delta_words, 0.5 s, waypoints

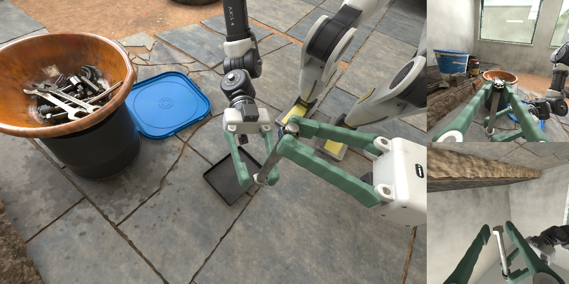R 116 368 168, 8 -4 -100, 100 2 8, 38. L 126 227 164, -91 0 42, 42 4 91, 22. Camera 747, 7 83 55, 100 -8 0

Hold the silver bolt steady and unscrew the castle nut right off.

R left 1 tipaway 0 L up 1 tipaway 0 close 22
